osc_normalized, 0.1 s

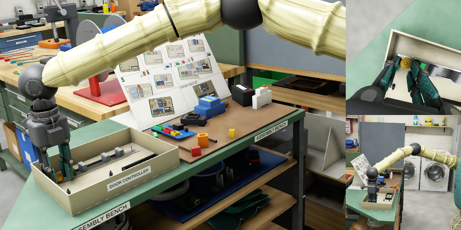R 856 233 35, 0 0 -100, -4 -100 0, 30. Camera -15 570 487, 72 -59 -35, -66 -75 -10

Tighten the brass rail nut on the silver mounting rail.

[0.005, -0.014, 0.005, 0.000, 0.000, 0.000, 0.48]
